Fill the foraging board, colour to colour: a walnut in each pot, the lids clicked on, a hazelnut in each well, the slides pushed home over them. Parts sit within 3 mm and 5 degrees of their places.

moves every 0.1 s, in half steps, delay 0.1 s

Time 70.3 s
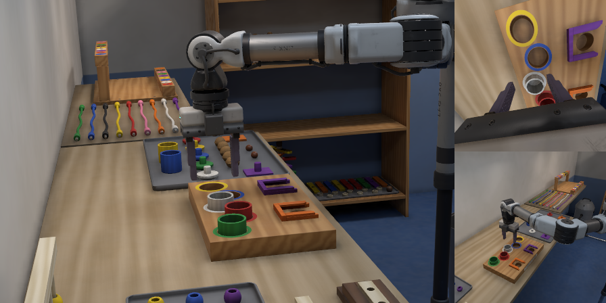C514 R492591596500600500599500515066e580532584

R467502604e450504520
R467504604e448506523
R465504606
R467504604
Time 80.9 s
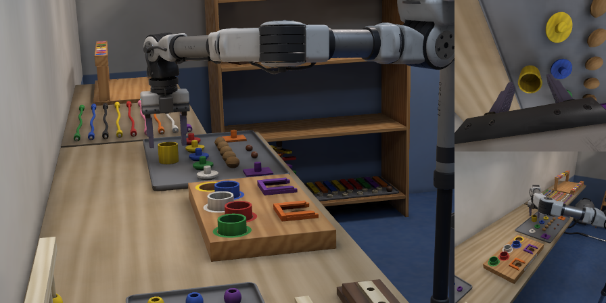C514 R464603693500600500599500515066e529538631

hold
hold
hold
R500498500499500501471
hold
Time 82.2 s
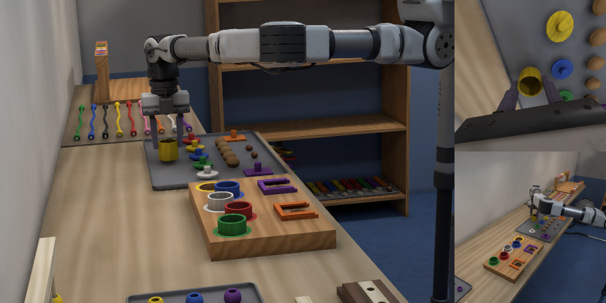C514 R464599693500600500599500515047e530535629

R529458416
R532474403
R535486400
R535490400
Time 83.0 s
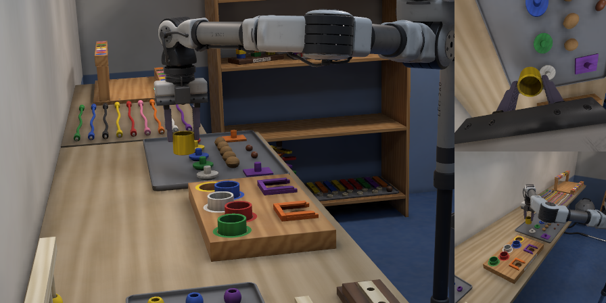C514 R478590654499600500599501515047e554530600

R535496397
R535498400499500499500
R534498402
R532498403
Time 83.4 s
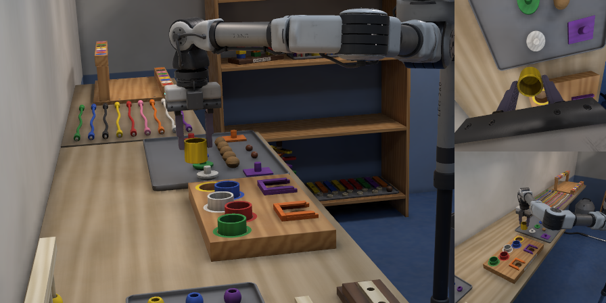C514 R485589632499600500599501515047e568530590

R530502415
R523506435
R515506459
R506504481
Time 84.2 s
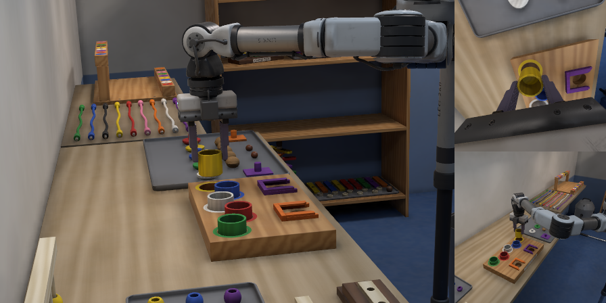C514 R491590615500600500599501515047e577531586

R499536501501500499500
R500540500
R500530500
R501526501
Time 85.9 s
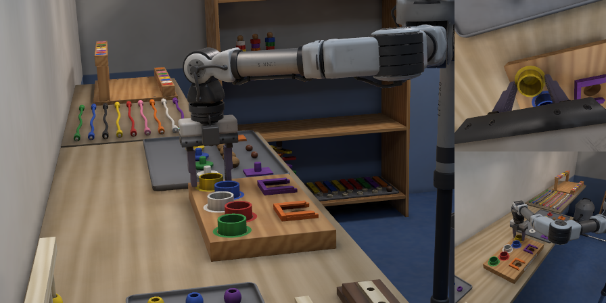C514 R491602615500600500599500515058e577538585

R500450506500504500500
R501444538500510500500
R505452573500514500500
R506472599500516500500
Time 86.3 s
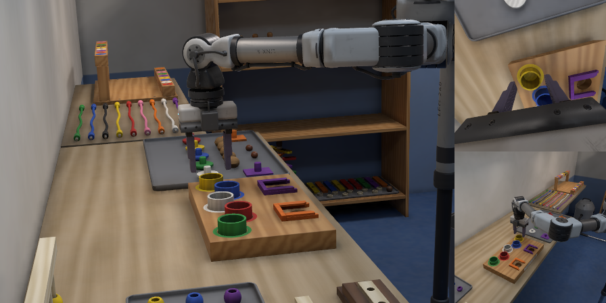C514 R491593620500600500599500510058e575532587

R507492607500516500500
R507504613500516500500
R507508613500516500500
R507510613500518500500
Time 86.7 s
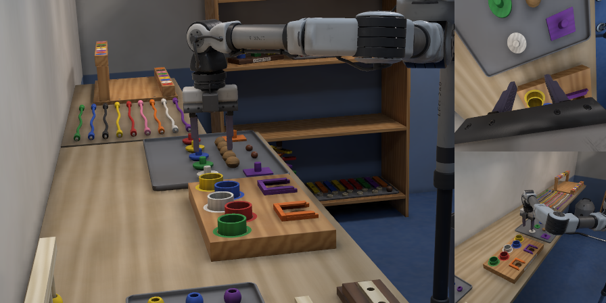C514 R493591643500600500600500498058e566531592

R505512612500518500500
R505512612500516500500
R505510612501516499500
R507510613501516499500
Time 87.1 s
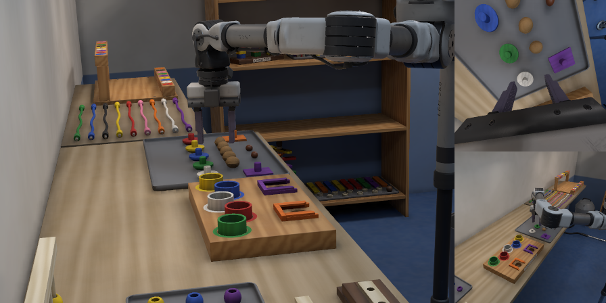C514 R494593667500600499599500486058e553531601

R508510611501518501500
R508510611501518501500
R507510610500516500500
R505512609500516500500
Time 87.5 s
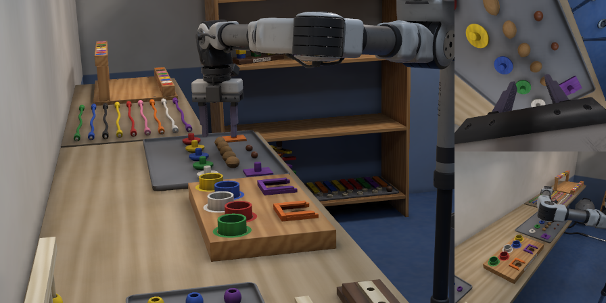C514 R496595691500600500596500473058e540532614

R505516600501516501500
R505522576501514501500
R503526551500512500500
R500520524
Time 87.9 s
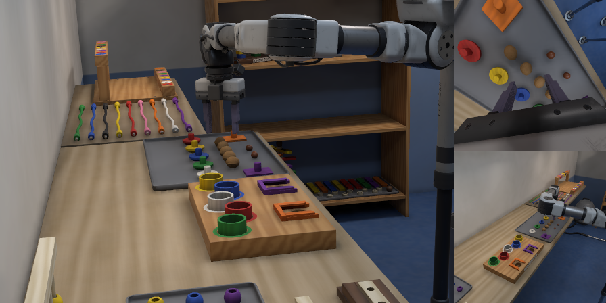C514 R497599709500600500593500463058e532534627

hold
R500500500
hold
R500502500500504500482
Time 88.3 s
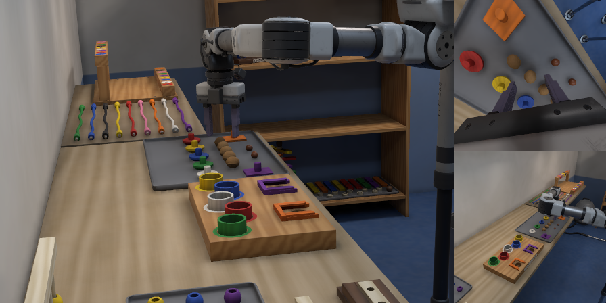C514 R497601711500600500592500461058e531535628

R499520499500516500500
R498536496500526500500
R500538497500522500500
R499528499
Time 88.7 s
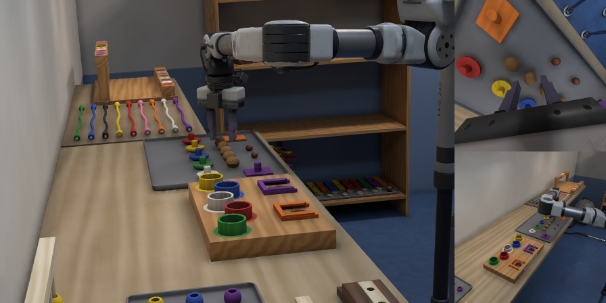C514 R497606711500600500587500450040e531538627

R500514500
R500504500
hold
hold
R500500500500500500480
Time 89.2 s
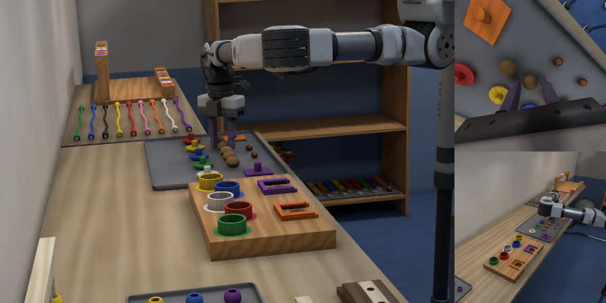C514 R497609711500600500586500448040e531539628

hold
hold
hold
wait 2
R500484500500498500500
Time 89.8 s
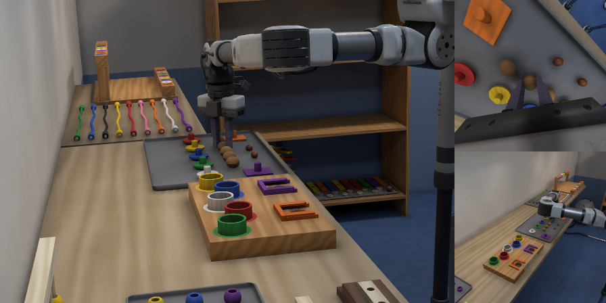C514 R497609711500600500586500448025e531539627

R500460500500496500494e503486497
R500446479500492500500e513480479
R502450443501488499500
R502462411501488499500
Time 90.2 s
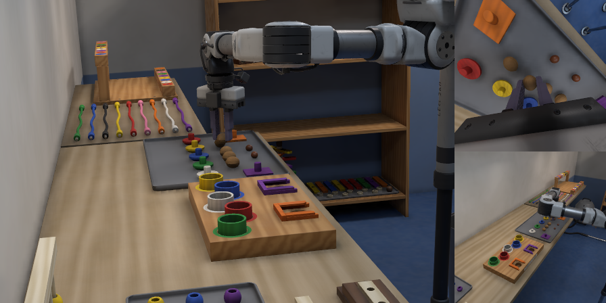C514 R497601708500600500588500452025e534535623

R502478392500488500500
R503490388499486499500
R504492386499486499500
R504492386500486500500
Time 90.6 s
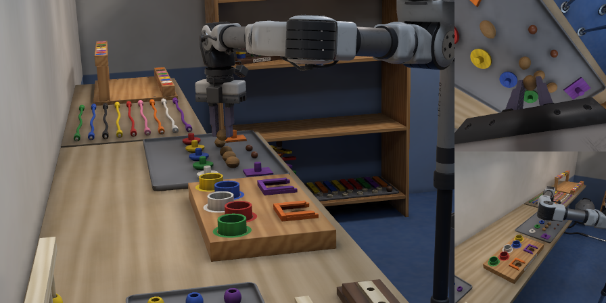C514 R497596685500600500592500461025e547533606

R503492388500488500500
R502492387499488499500
R502492387499486499500
R503492388500486500500
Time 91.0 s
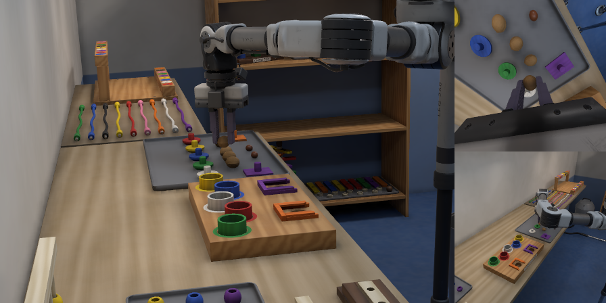C514 R498594661500600500595500470025e562532594

R503492388500486500500
R503492388500486500500
R503492388499488499500
R503492388499488499500e554506475
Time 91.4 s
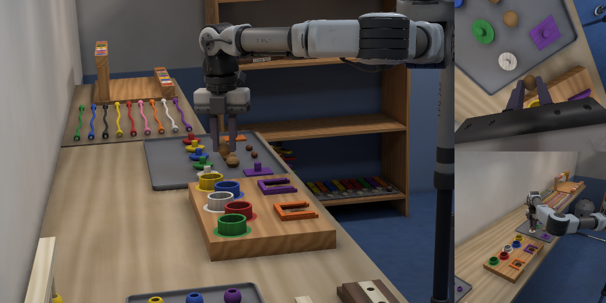C514 R498593637500600501598500480025e576532586

R504494386500486500500
R504498386500486500500
R503500388497486500500
R503500388497488500500
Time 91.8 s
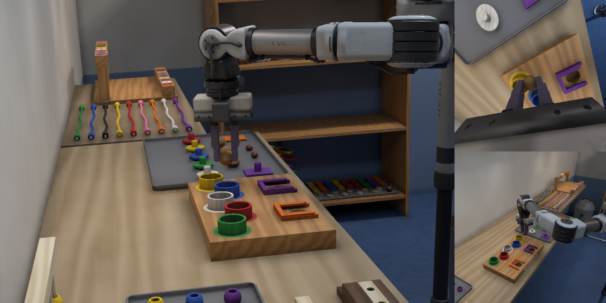C514 R499592613500600501599500489025e585533583

R502500387500488500500
R502500387500486500500
R503500388500486500500
R503500388499486501500
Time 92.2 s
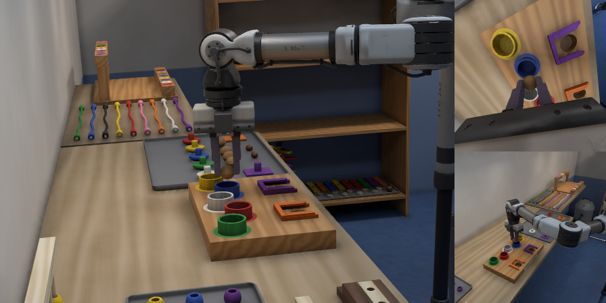C514 R500592589500600501600500499025e590534581

R503500388497488500500
R503500388497488500500
R502500392500486500500
R501500408500486500500
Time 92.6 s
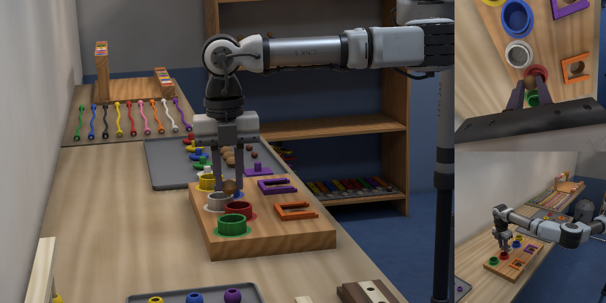C514 R500592565500600500600500508025e589535581

R501502429499490501500
R500510455497494500500
R499524480
R498532496
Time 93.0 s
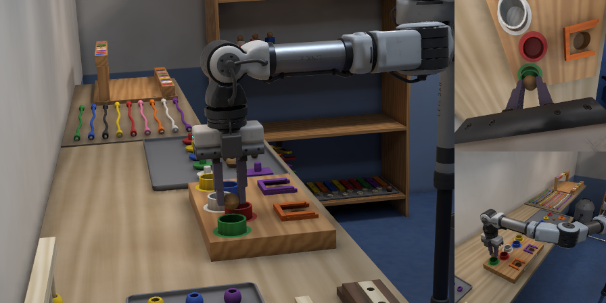C514 R500594552500600500599500515025e586537582

R500528500
R500516500
hold
hold
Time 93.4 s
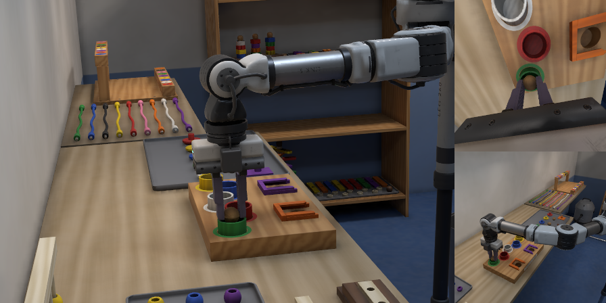C514 R500599552500600500599500515025e586539582

R500500500
hold
R500500500500500500515
hold
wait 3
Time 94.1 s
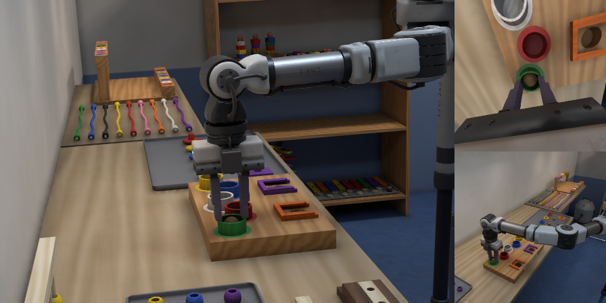C514 R500599552500600500599500515040e586539582

hold
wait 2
R501478508500488500500
R502458525500476500500
R502458558500470500500
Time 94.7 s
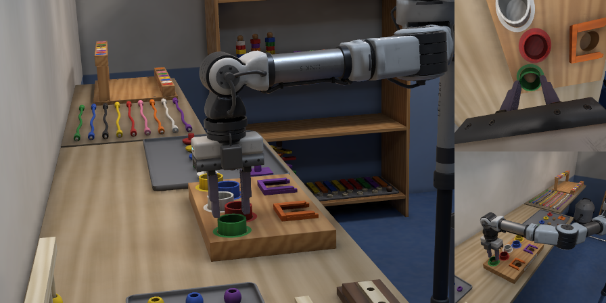C514 R500594554500600500597500523040e587536582

R501476589500470500500
R501492608500470500500
R501498610500468500500
R501500610501468501500
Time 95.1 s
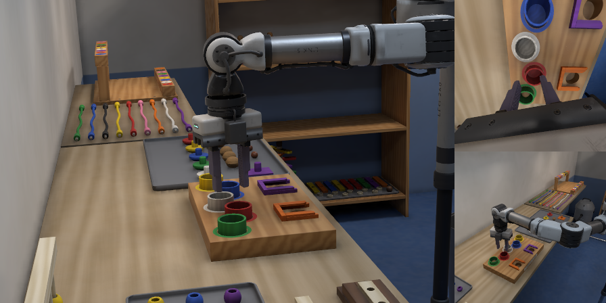C514 R501591575500600500589500545040e591532581

R501500610501468501500
R503502612500468500500
R501500613500468500500e486496504
R501500610503468500500
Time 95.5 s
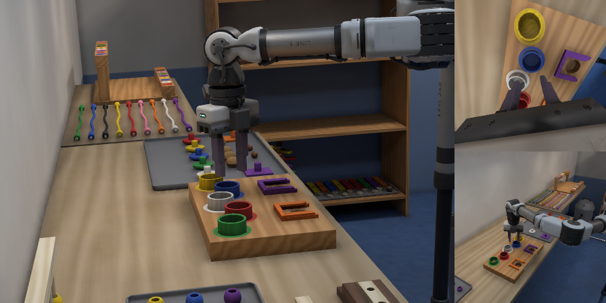C514 R501591598500600499577501564040e590530582

R501500610503470500500
R501502610500470500500
R501502610500468500500
R501504610500468500500
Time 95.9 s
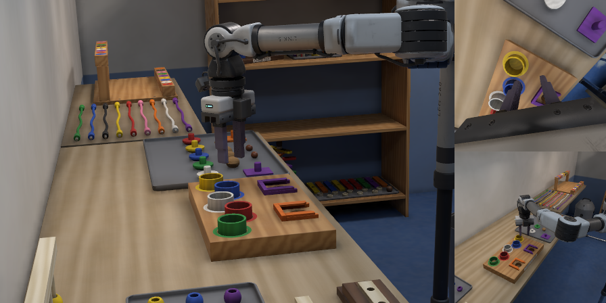C514 R502591622500600500560500580040e584528584

R501508610501468501500
R501512610501468501500
R501514608500468500500
R501514608500468500500
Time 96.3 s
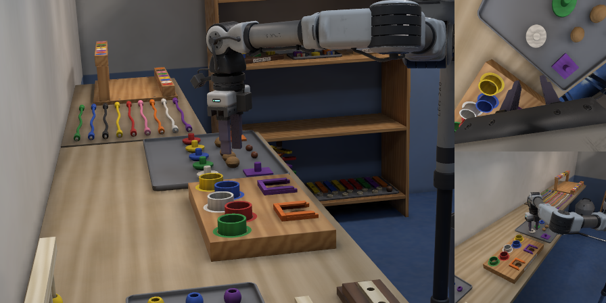C514 R502593645500600500540500592040e572526589

R501516608501468501500
R501518605501468501500
R500522599500470500500
R500528575500472500500
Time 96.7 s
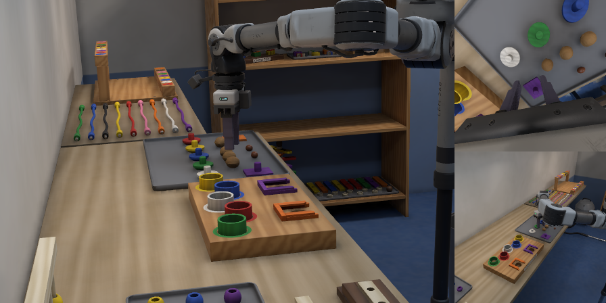C514 R503597667500600500518500598040e558525598

R500530548501478501500
R501520523501486501500
hold
hold
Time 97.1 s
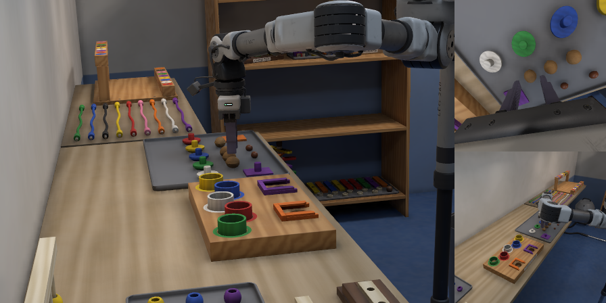C514 R503601674500600500507500600040e554527601

hold
hold
R499520499500510500500
R499538499500516500500
R500538500500512500500
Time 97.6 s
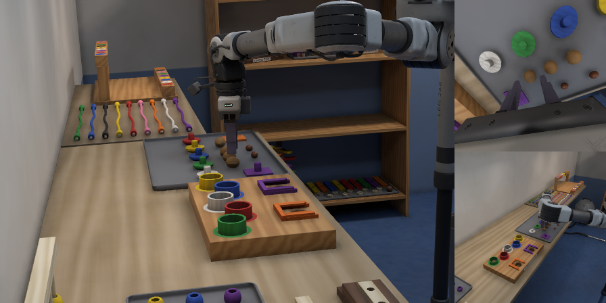C514 R503604674500600500511500599040e553529601

R500526500
R500512500500502500500
R500504500
hold
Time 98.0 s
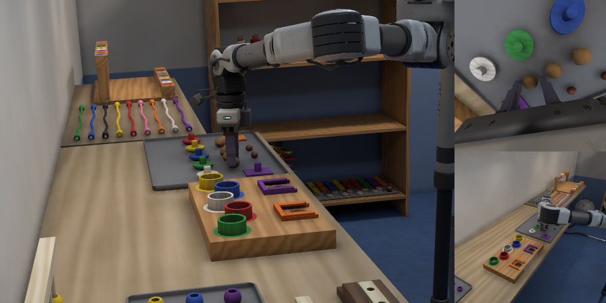C514 R503609674500600500515500599040e553531601

hold
R500500500500500500480
hold
hold
hold
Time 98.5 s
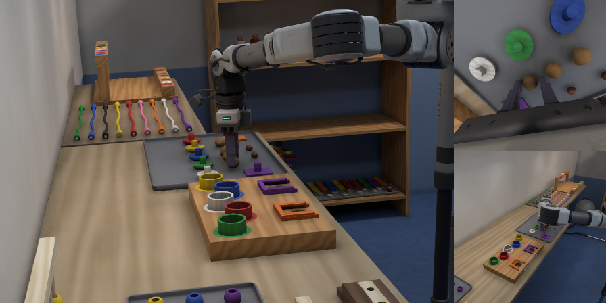C514 R503609674500600500515500599026e553531601

hold
hold
R500496500500500500494
R500476497500506500500
R501454487500512500500
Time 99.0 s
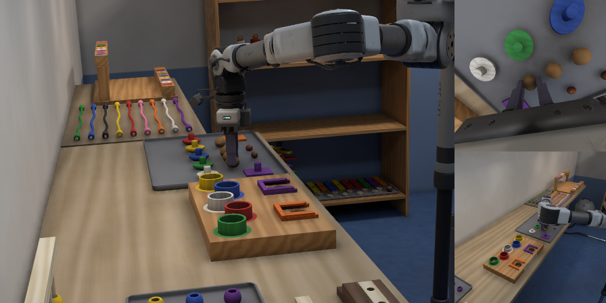C514 R503607674500600500517500599025e553530601

R500448455500522500500
R502454422501530499500e557490460
R501466402501534499500e568496453
R501478397499534499500e567500458
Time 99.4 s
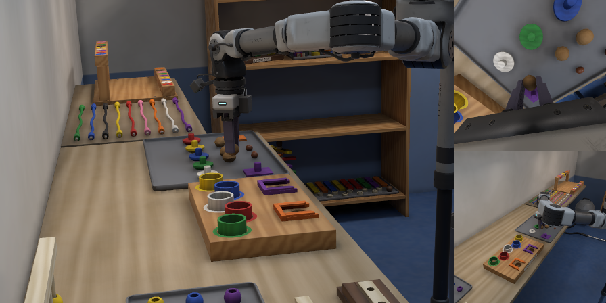C514 R503597660500600501536499593025e564527593

R501482394499534499500
R502482395499534499500
R502482395500534500500
R501484394500534500500
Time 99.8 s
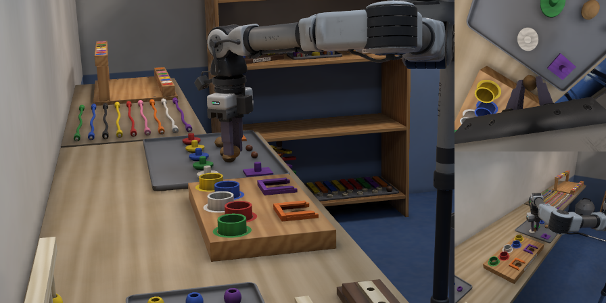C514 R503593637500600500558500581025e578527586

R501486394500534500500
R502488395499534499500
R502490395499534499500
R501494394500534500500
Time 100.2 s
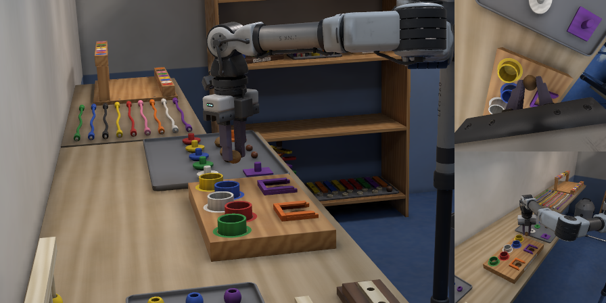C514 R503591615500600500576500565025e588528583

R501498394500534500500
R502500392500534500500
R502500392499534499500
R502500395499534499500
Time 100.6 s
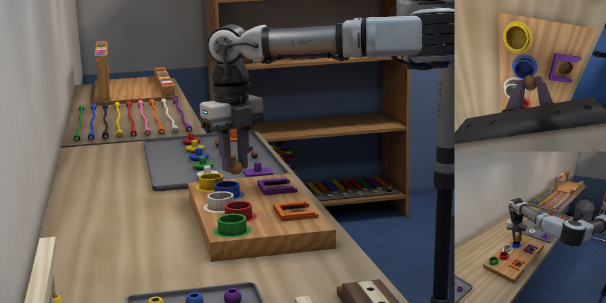C514 R503590592500600501590499544025e593531581

R502502398500534500500
R501504402500534500500
R501506421499530501500
R501512445499524501500
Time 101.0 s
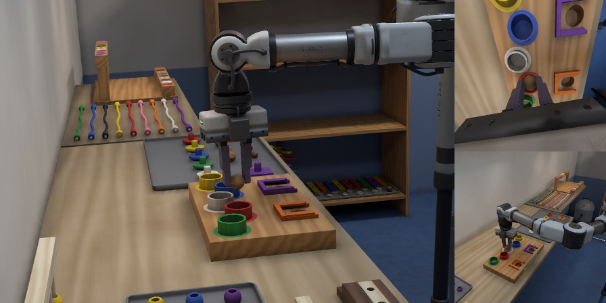C514 R503591572500600501598500521025e594533580

R501522472499514501500
R499530492
R499530499
R499522501
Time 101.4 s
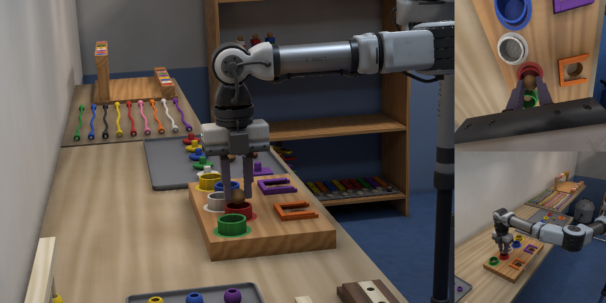C514 R503597568500600500599500515025e594536580

hold
R500504500
hold
R500500500
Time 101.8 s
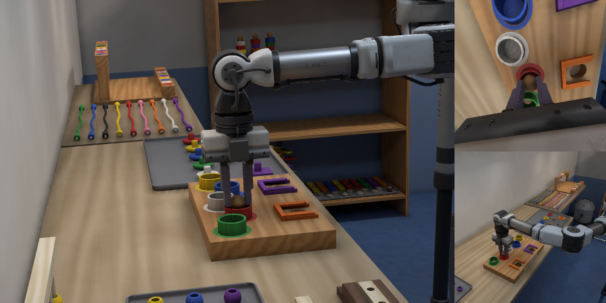C514 R503598568500600500599500515025e594537580

R500498500499500499515
hold
R500500500
hold
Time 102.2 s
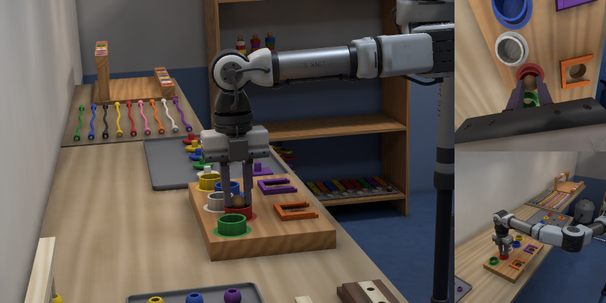C514 R503598568500600500599500515025e593537580

hold
hold
hold
hold
